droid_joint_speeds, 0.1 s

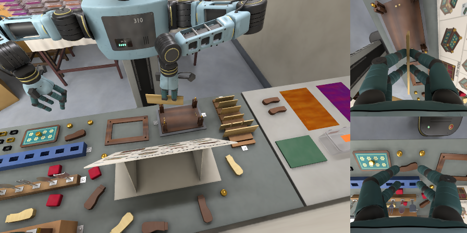R joints 94 98 -85 137 96 -96 -50, 314 -340 181, 0 0 -100, 0 100 0, 33, tips 19 -25 131, 19 25 131, -19 25 131, -19 -25 131. L joints 110 44 -102 124 -77 85 62, 363 116 182, -2 1 -100, 96 -29 -2, 0, tips 19 6 130, 19 -8 131, -19 -7 130, -19 7 130. Torso joints 674. Base. Camera 809 54 691, -56 10 -82, 18 98 -1

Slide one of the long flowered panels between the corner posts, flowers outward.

[0.00, 0.00, 0.00, -0.01, 0.00, 0.00, -0.01, 0.70, 0.000, 0.000, 0.000, 0.000, 0.000, 0.000, 0.000, 0.000, 0.000, 0.000, 0.000, 0.000, -0.01, -0.22, 0.02, -0.04, 0.02, 0.00, 0.13, 1.00, 0.000, 0.000, 0.000, 0.000, 0.000, 0.000, 0.000, 0.000, 0.000, 0.000, 0.000, 0.000, 0.000, 0.000, 0.000, 0.00]
